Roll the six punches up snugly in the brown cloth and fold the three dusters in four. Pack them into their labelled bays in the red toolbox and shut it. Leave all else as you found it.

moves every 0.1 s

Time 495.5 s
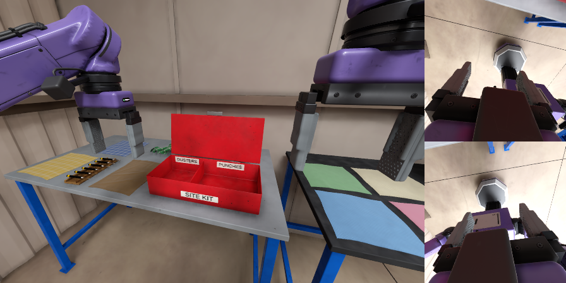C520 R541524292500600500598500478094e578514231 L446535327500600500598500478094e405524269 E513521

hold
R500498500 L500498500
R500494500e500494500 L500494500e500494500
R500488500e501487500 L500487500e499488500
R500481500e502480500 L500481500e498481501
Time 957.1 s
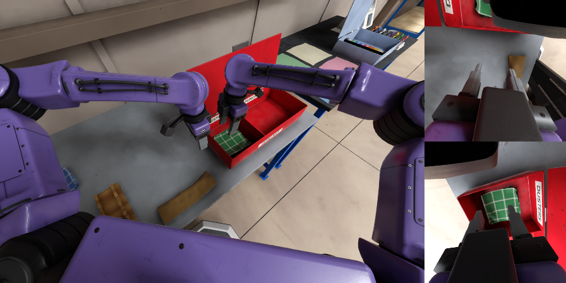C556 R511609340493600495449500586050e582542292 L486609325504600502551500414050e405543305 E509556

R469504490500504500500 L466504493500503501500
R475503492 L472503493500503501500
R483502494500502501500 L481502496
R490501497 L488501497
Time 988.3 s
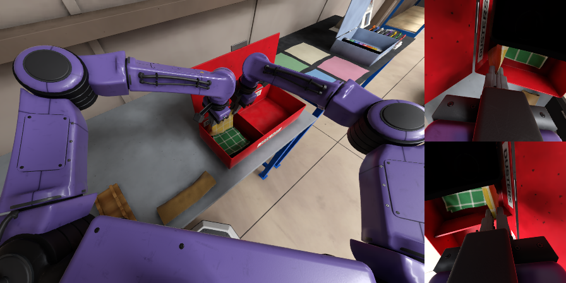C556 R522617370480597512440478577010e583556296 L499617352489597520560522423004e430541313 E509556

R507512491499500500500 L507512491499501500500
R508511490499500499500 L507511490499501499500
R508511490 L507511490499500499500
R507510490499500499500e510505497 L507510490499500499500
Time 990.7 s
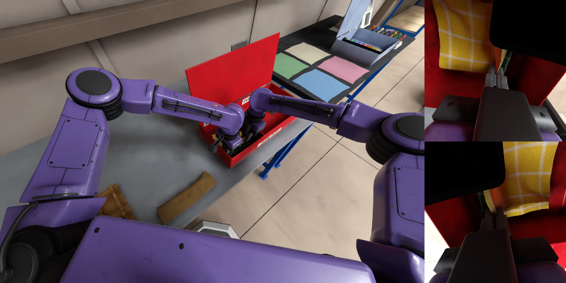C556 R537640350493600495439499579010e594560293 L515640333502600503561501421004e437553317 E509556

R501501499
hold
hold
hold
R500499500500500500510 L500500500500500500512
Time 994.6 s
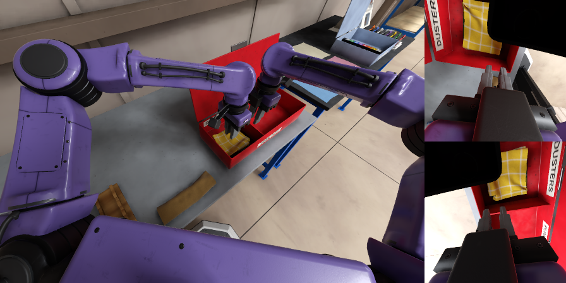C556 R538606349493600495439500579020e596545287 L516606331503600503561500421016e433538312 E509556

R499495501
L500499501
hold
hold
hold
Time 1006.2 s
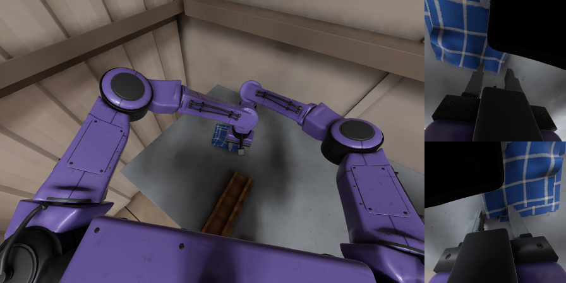C556 R534645365497600492404500529050e578571299 L526645338501600503596500471044e454552316 E509556

R500505500 L500506500
R500504500 L500504500
R500503500 L500504499
R500503500 L500503500
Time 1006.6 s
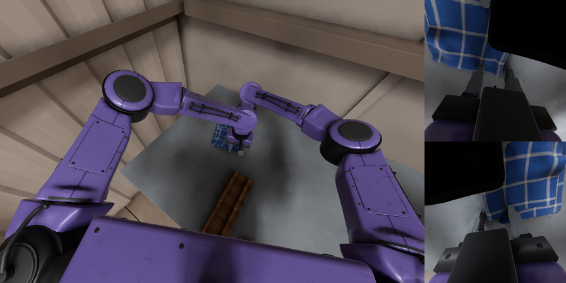C556 R534647365497600492404500529050e578572299 L526647338501600503596500471044e454553316 E509556

R500503500 L500503500
L500502500
R500502500 L500502500
hold
L500502500
hold
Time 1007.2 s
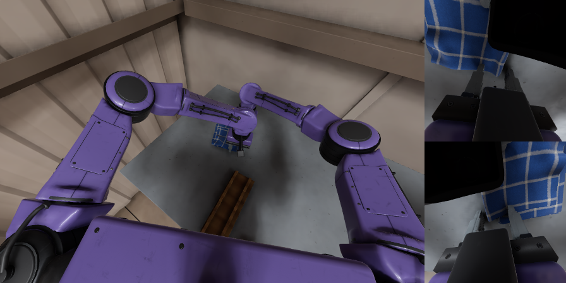C556 R534647365497600492404500529050e578573300 L526648338501600503596500471044e454554316 E509556

hold
R500502500500500500497 L500501500500500500497
hold
R500502500500500499497 L500501500500500500497
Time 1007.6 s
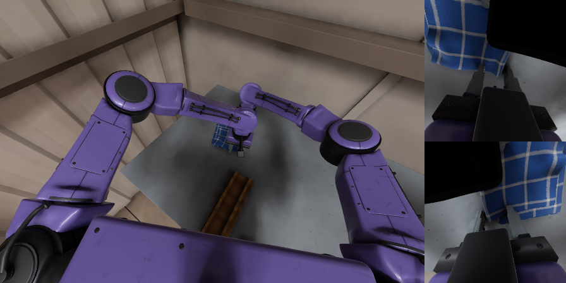C556 R534647365497600492404499529044e578573300 L526648338501600504596500471038e454554316 E509556

hold
R501501500499500499497 L500501500500500500497
hold
R501502500499500500497 L500501500499500499497
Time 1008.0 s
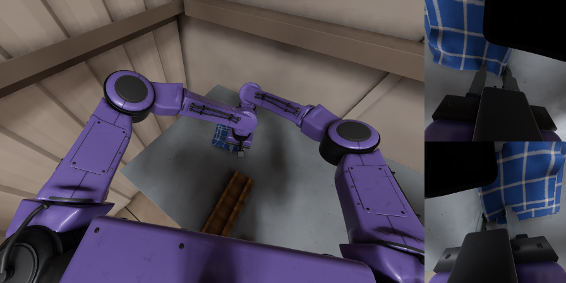C556 R534647365497600492404500529038e578573300 L526648338500600504596501471033e454554316 E509556

hold
R500502500500500500497 L500501500499500500497
L500502500500500500500
R501502500500499499497 L501502500500500500497
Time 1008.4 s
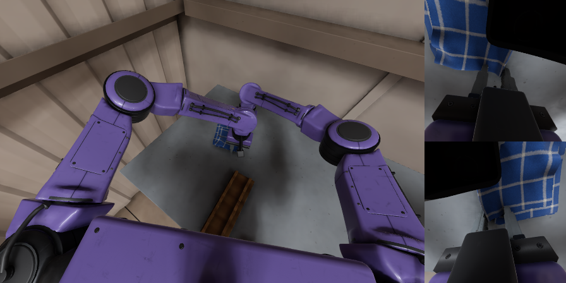C556 R534647365497600492404499529033e578573300 L526648338501600503596500471027e454554316 E509556

hold
R501502500500500499497 L500501500500500500497
hold
R501502500500500500497 L500501500500500500497
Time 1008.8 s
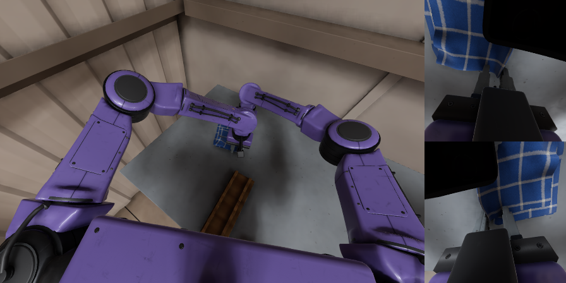C556 R534647365497600492404500529027e578573300 L526648338501600504596500471021e454553316 E509556

hold
R501502500499500500497 L500501501499500500497
hold
R501502500499500499497 L500502501499500500497
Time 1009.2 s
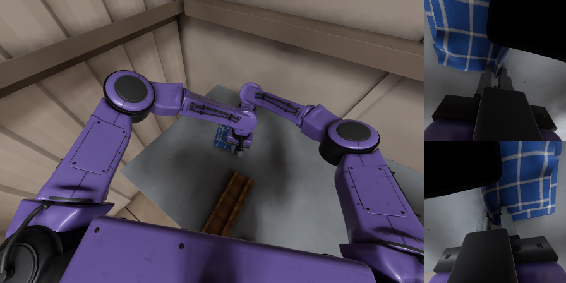C556 R534647365497600492404500529022e578573300 L526648338501600503596500471016e454554316 E509556

hold
R500502500500500500497 L500501500500500500497
R500502500500500500500
R501502500500500500497 L500502500500500500497
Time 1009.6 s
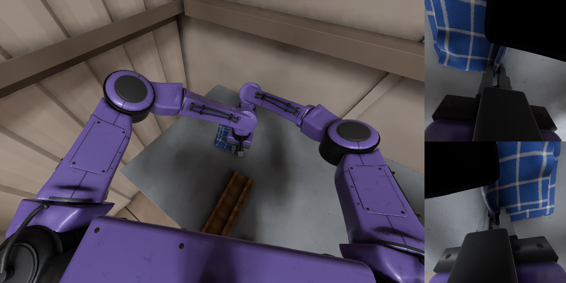C556 R534647365497600492404500529018e578573300 L526648338501600503596500471012e454554316 E509556

hold
R501502500500500500497 L500501501500500500497
hold
R500502500500500500497 L500501501500500500497
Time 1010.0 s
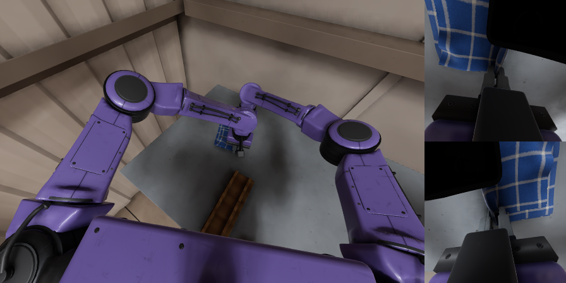C556 R534647365497600492404499529015e578573300 L526648338501600504596500471006e454554316 E509556

hold
R500502500500500499497
hold
R500502500499500499497
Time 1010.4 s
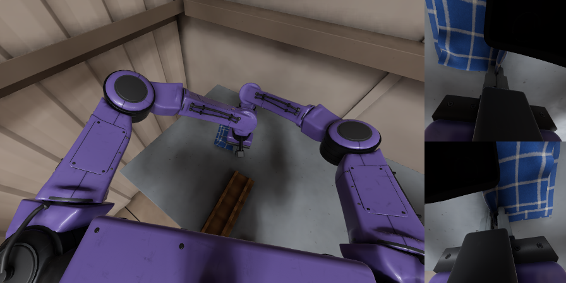C556 R534647365497600492404500529013e578572300 L526648338501600504596500471006e454553316 E509556

R500502500499500500500
R500502501500500500497
hold
R500502500500500500497
hold
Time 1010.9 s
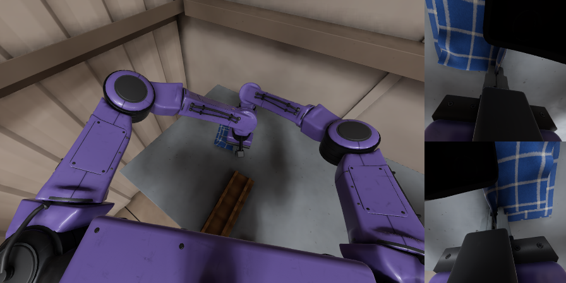C556 R534647365497600492404500529011e578572300 L526648338501600504596500471006e454553316 E509556

hold
R500502500500500500494 L500501500499500500490
R500502500500500500494
hold
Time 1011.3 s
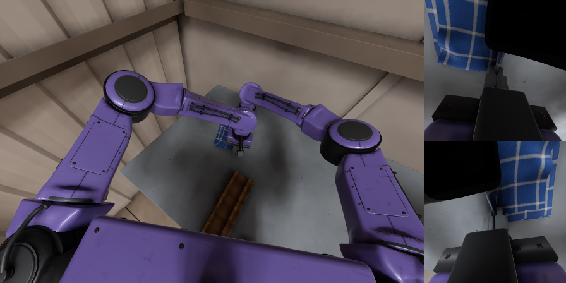C556 R534647365497600492404500529007e578572300 L526648338501600503596500471004e454554316 E509556

L500501501500500500500
hold
L500500501
R500502501
hold
L500499500
R501502500
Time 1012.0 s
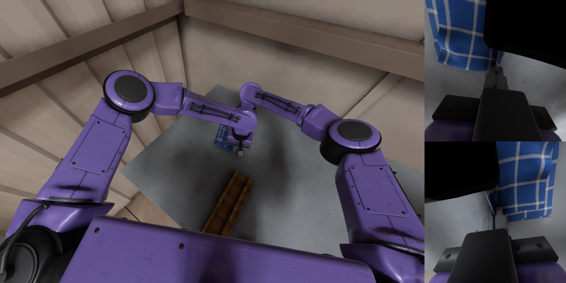C556 R534647365497600492404500529006e578572300 L526647338501600503596500471004e454553316 E509556

R501501500 L500498500
R501500500 L500498501
R500499500 L500497501
R500499500500500500490 L500497500
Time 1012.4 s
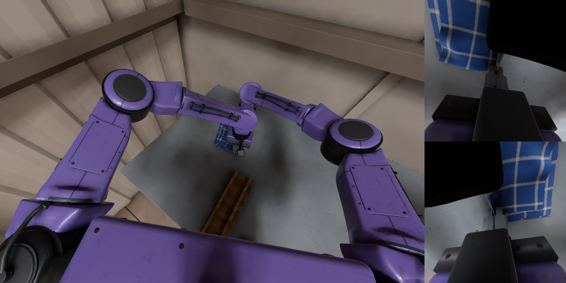C556 R534646365497600492404500529005e578572299 L526647338501600503596500471004e454553316 E509556

R500499500
R501499500
hold
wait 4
R500500501 L500499500
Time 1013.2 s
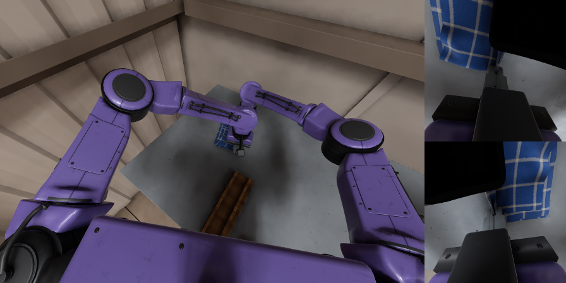C556 R534646365497600492404499529004e579571299 L526646338501600503596500471004e454553316 E509556

R500499501e499504501 L500498500
R500497500 L500496500
R500496500 L500495500
R500494500 L499493500
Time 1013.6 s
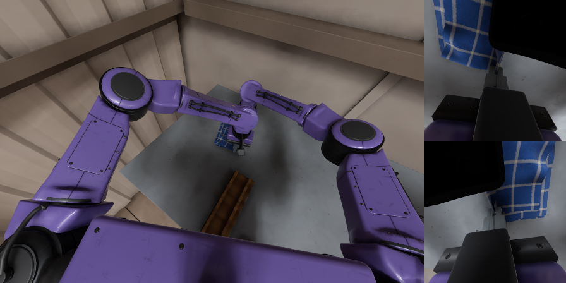C556 R534645365497600492404499529004e579572299 L526645338501600503596500471004e454552316 E509556

R499492500 L499492500
R498490500 L499491500e496497500
R498490501 L499490500e496497500
R499490501 L498490500e495496500
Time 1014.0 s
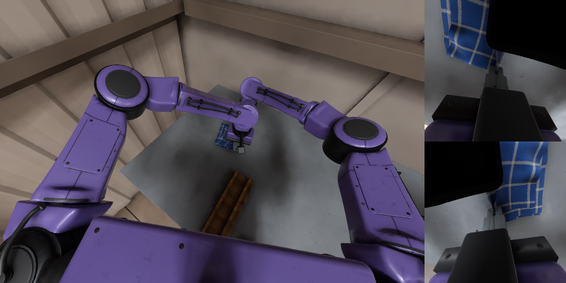C556 R534641365497600492404500529004e579570299 L526641338501600503596500471004e452551315 E509556

R499490500 L498490500
R498489500 L498489500
R498488500 L498488500
R497487501 L497487501
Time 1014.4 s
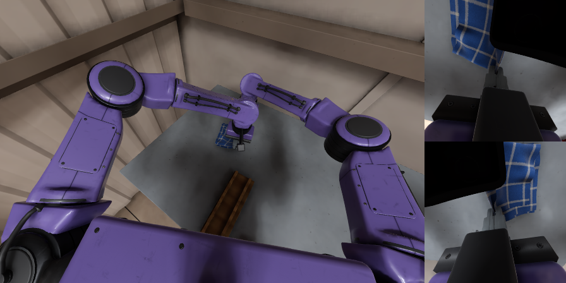C556 R533637365497600492404500529004e579568299 L525637338501600503596500471004e451548315 E509556

R496486501 L496487501
R494486502 L495486501
R494486502 L494486501
R493486502 L493486502
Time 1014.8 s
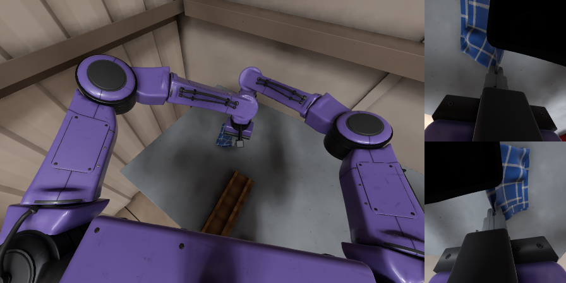C556 R531633365497600492404499529004e577566299 L523633338501600503596500471004e449545314 E509556

R494486502 L493486502e491495499
R494487502 L493487502
R493487502 L493487502
R492487502 L493487502
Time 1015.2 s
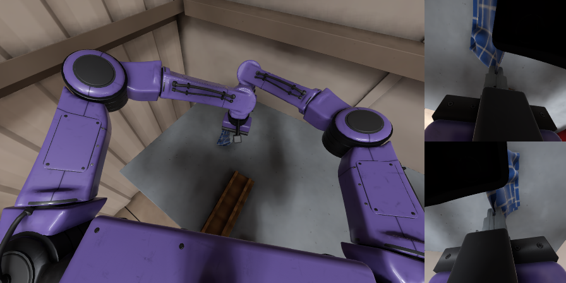C556 R529627366497600492404500529004e575563300 L521627339501600503596500471004e446543314 E509556

R492488502 L493488502
R493490502 L493490502
R495493502 L494492501
R497495502 L496494501
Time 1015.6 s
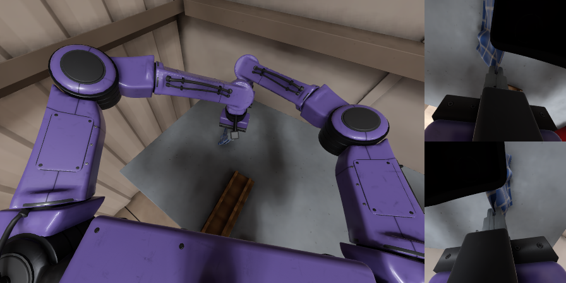C556 R526624367497600492404500529004e572562300 L518624340501600503596500471004e443541313 E509556

R498497501
R498498500 L499499500
R499499500
hold
hold
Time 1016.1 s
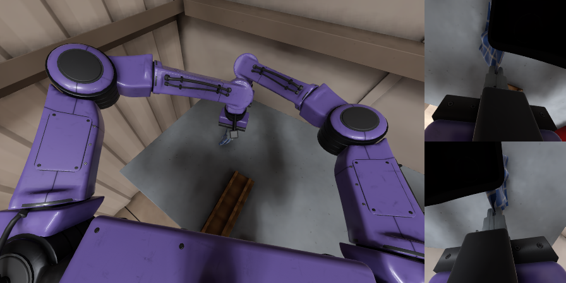C556 R526623367497600492404500529004e571562300 L518623340501600503596500471004e442540313 E509556

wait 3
R500498500 L500498500
R500495500 L500495499
R500491499 L499490499
R500486498e501497501 L499486498
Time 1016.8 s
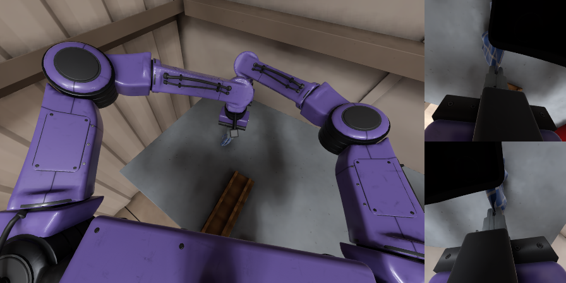C556 R526621367497600492404499529004e571561300 L518621340501600503596500471004e442539312 E509556

R499481497500501499500 L498481497500501500500e494494497
R499478496500502500500 L497477496500502500500
R499476495500503500500 L496475496500503500500
R498474494499503500500 L495474495500503500500
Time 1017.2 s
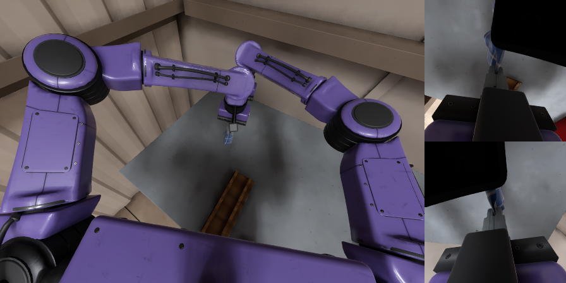C556 R525614366497600492405500531004e572558299 L517614339501600503595500469004e440536311 E509556

R498474492499504500500 L494475493500504501500
R497475490500505500500 L493476492500505501500
R497476488500506500500 L491476491499506500500e487492495
R496477487500507500500 L490477490499507500500e484493495
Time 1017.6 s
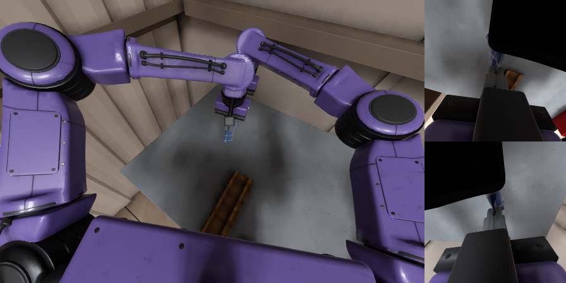C556 R524603362497600492407500538004e574552298 L514604336502600503593500463004e436532308 E509556

R496478485500508500500 L489478489499508500500e484494495
R495480484499509500500 L488480488500509501500e485493494
R495481482499510500500 L488481487500510501500
R495482481499510500500 L487482486500511501500
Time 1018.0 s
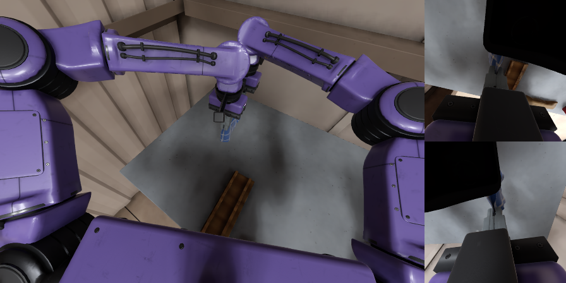C556 R523596356496600493412500548004e577546295 L509596332502600503588500452004e430529306 E509556

R495483479500511500500 L486482487500511500500
R494484478500511500500 L485484486500511500500
R494485478500512500500 L485485485499512500500
R493486478499512500500e508488491 L485487485499512500500
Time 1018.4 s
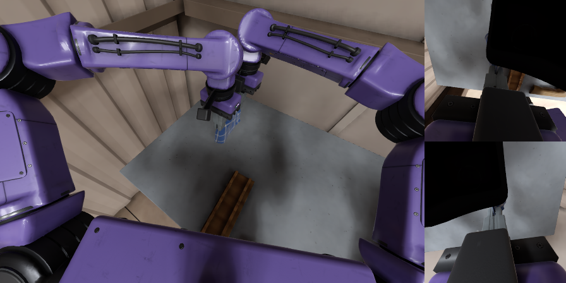C556 R521591349495600494419500559004e581539291 L505591327502600503581500441004e423527303 E509556

R494487478499512500500 L484488486500512500500
R494489478499512500500 L484489486500512501500
R494490478500512500500 L485490485500512501500
R494491479500512500500 L486491485499512501500e484503496
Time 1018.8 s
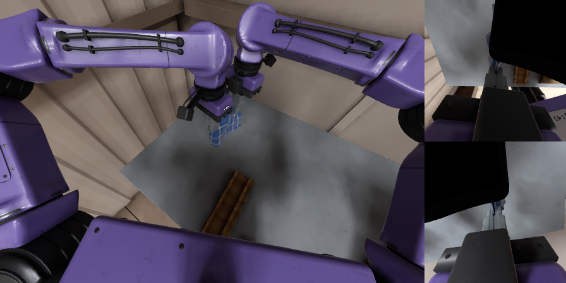C556 R518586340494600495431500572004e584534287 L498586321502600503569500428004e416527300 E509556

R495493481500510500500 L487493487499510500500
R496495485499509500500 L489495490500509500500
R497497490499506500500 L493497494500506500500
R498498494500504500500 L496498496500504501500
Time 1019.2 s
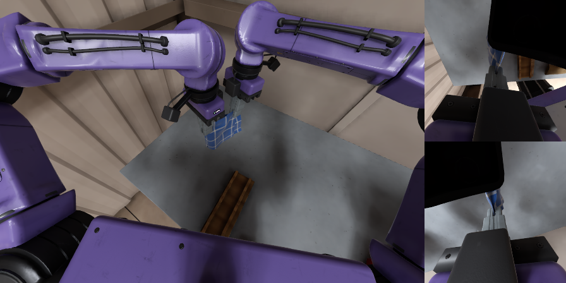C556 R517585335493600495438500579004e585531285 L495585318503600502562500422004e411528299 E509556

R500498497 L498499498
hold
hold
hold
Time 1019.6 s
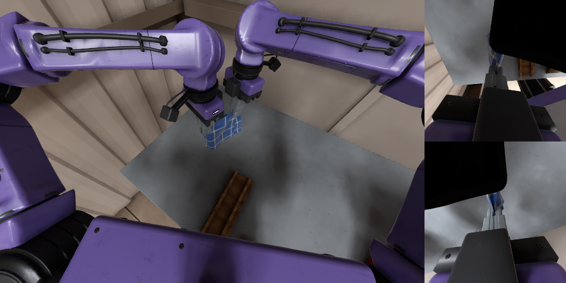C556 R517584334493600495439500579004e586530284 L494584317502600502561500421004e411528299 E509556

hold
hold
hold
hold
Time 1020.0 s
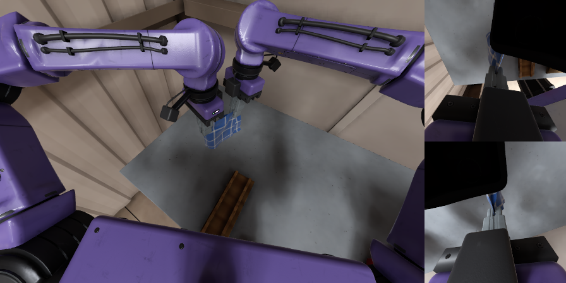C556 R517584334493600495439500579004e586530284 L494584317502600502561500421004e411528299 E509556

hold
hold
hold
hold
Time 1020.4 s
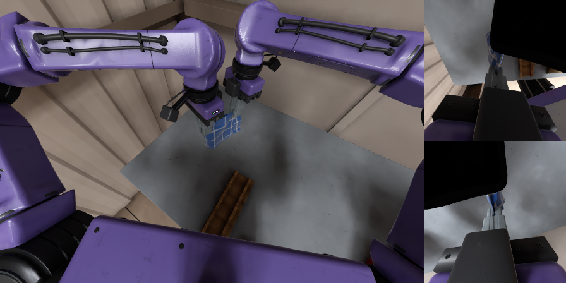C556 R517584334493600495439500579004e586530284 L494584317502600502561500421004e411528299 E509556

hold
R500500500
hold
B498500500
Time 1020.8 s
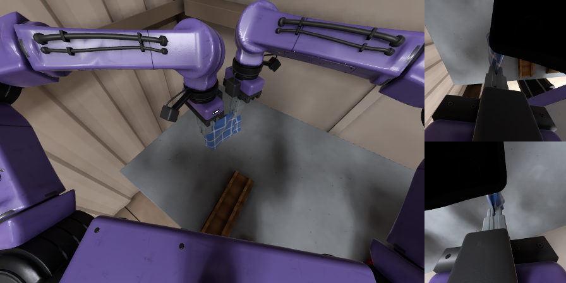C556 R517584334493600495439500579004e586530284 L494584317502600502561500421004e411528299 E509556

B489500500
B473500500
R500498496500500500500 B458500500
B449500500
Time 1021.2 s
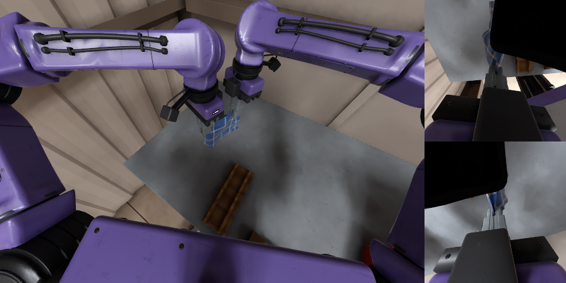C556 R517585334493600494439500579004e586530285 L494585317502600501561500421004e411528300 E509556

B446500500
B450500500
B461500500
B477500500
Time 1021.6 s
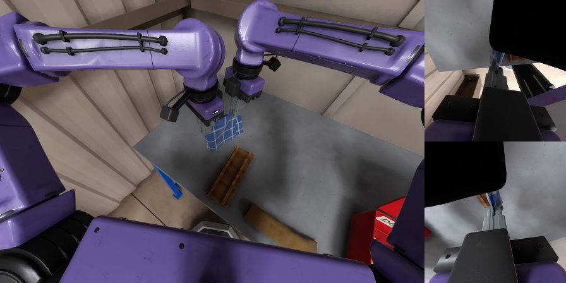C556 R517584334493600495439500579004e586530287 L494584318502600503561501421004e411528302 E509556

B492500499
B499500494
B501500485
B501500476
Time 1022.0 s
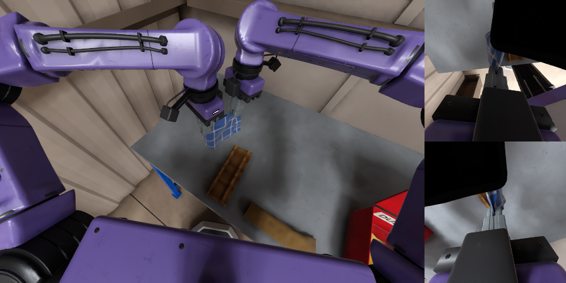C556 R517584334493600494439500579004e585530284 L494585317502600502561500421004e411528297 E509556

B500500468
L502499498500501500500 B500500460
R501500500 B500500453
R501501501 B500500446
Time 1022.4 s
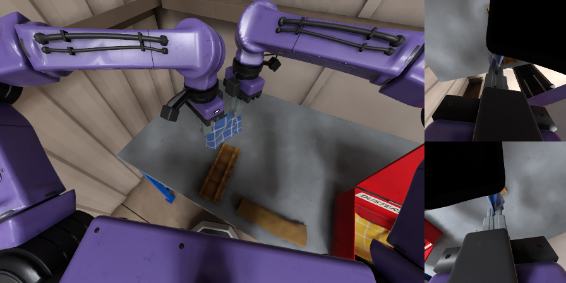C556 R517584334493600495439500579004e585530286 L495584317502600502560500420004e410528297 E509556

B500500440
R501500499 B500500434
L501499498 B500500429
B500500424
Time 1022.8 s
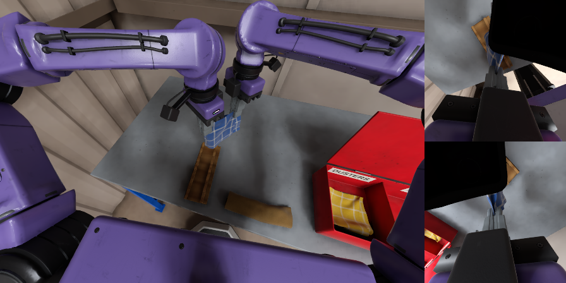C556 R517584334493600495439500579004e584530286 L495584317502600502560500420004e409528297 E509556

R501499500500501500500 B500500420
R501500500 B500500417
B500500415
B500500414
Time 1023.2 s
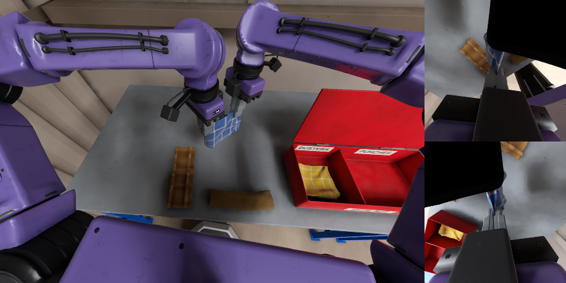C556 R517584334493600494440500580004e584530286 L495584317502600502560500420004e409528296 E509556

B500500414
B500500414
B500500415
B500500417
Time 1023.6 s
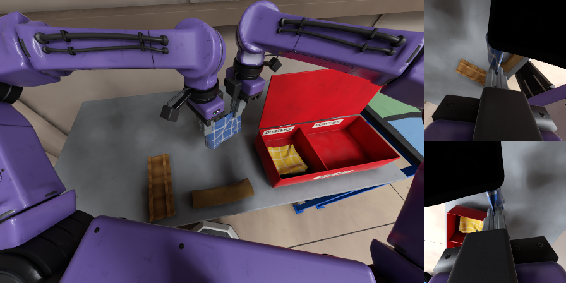C556 R517584334493600494440500580004e584530286 L495584317502600502560500420004e409528296 E509556

B500500420
B500500423
B500500428
B500500433
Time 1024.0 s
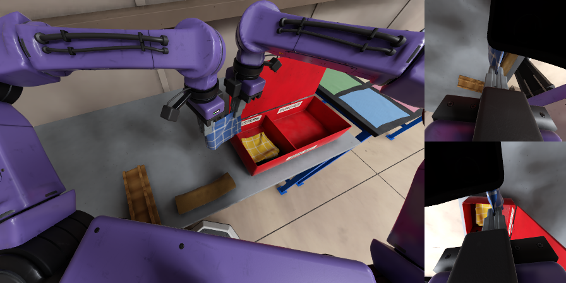C556 R517584334493600495440500580004e584530286 L495584317502600502560500420004e409528297 E509556

B500500439
B500500446
B500500453
R499499500 B500500460
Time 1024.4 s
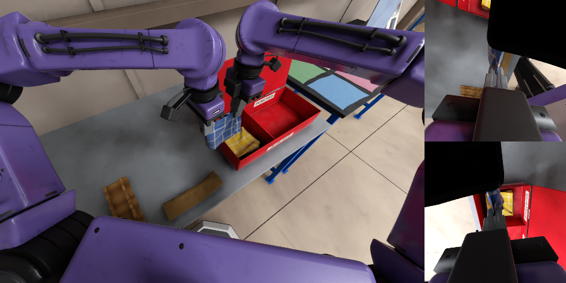C556 R517584334493600495440500580004e586530284 L495584317502600502560500420004e411528299 E509556

B500500467
L499500500 B500500476
R499500500 B500500485
R498500500 L498500500 B500500493
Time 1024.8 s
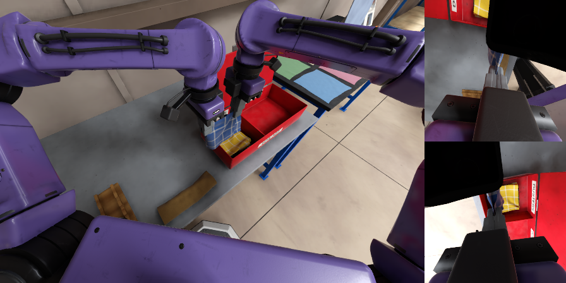C556 R517584334493600495440500580004e586530284 L495584317502600502560500420004e411528299 E509556

hold
hold
R500500500
hold
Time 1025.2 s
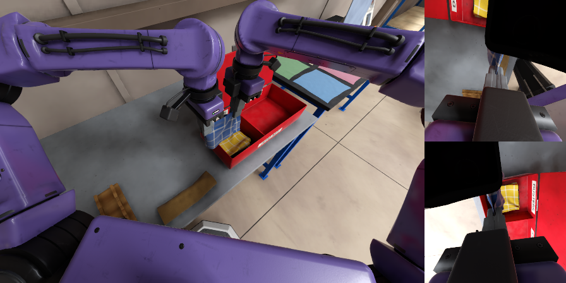C556 R517584334493600495440500580004e586530284 L494584317502600502560500420004e411528299 E509556

hold
hold
R500500501 L500500501
R501500504 L501500504
